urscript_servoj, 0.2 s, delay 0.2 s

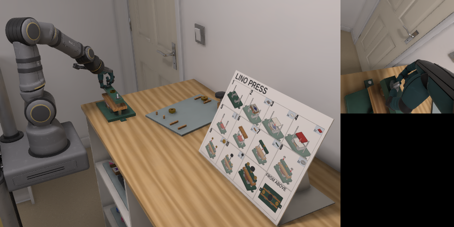R joints 6 -5 46 131 -13 13 22, 369 262 1034, 5 4 -100, 86 51 6, 10, tips 14 23 90, 15 54 92, 5 37 54. Torso joints 593. Base. Camera -3 -1328 1652, 34 83 -43, 91 -41 -7
servoj([0.1043, -0.0813, 0.8031, 2.2815, -0.2337, 0.2219, 0.3905])
rq_move(224)
set_thumb([0.014, 0.023, 0.090])
set_index([0.015, 0.054, 0.092])
set_middle([0.005, 0.037, 0.054])
set_torso([0.593])
set_base([0.000, 0.000, 0.0000])

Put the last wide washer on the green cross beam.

servoj([0.0698, -0.0994, 0.7626, 2.2683, -0.1609, 0.2475, 0.3197])
rq_move(213)
set_thumb([0.014, 0.021, 0.091])
set_index([0.015, 0.057, 0.093])
set_base([0.000, 0.000, -0.0001])
